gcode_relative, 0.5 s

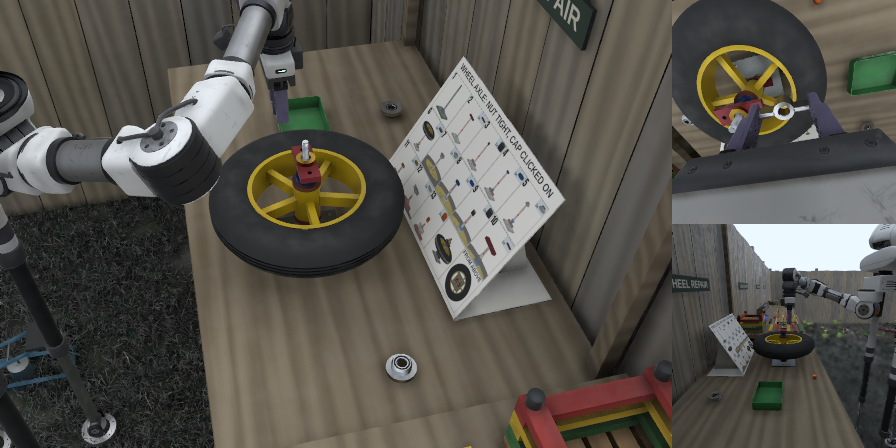R 679 112 1072, 1 0 -100, -5 100 0, 59. Base. Camera 577 -919 1823, 14 69 -71, 98 -19 1

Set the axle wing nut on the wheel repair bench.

G91 G1 X-35.1 Y92.6 Z-67.7 A0.0 B0.0 C0.0 S49.0
